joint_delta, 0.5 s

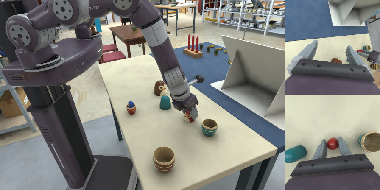R joints -4 70 4 85 86 16 58, 567 -91 33, 30 29 -91, 69 -72 -1, 40. L joints 21 6 58 99 -49 -30 -135, 479 257 195, 66 -15 -73, 12 -95 30, 94. Torso joints 838. Base. Camera 509 -697 487, -19 84 -51, 98 16 -10

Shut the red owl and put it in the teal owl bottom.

R501322595626603516347494 L500499500501500500500500 B500500500
